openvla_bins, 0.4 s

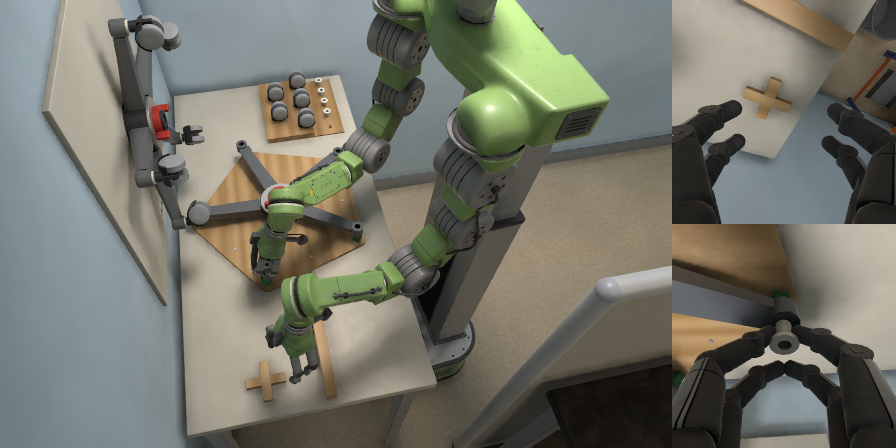R -197 111 1348, -33 62 71, 20 78 -59, 10, tips 19 -13 147, 18 14 146, -18 6 143, -18 -6 143. L -106 300 1153, -17 65 74, 55 69 -47, 78, tips 18 47 146, 18 -47 147, -18 -47 146, -18 47 147. Base. Camera 1259, 1 -57 -82

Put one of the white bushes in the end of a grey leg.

127 128 127 129 128 128 0 128 128 128 128 128 128 128 128 128 128 128 128 128 128 128 128 128 128 159 128 128 128 128 128 128 128 128 128 128 128 128 128 128 128
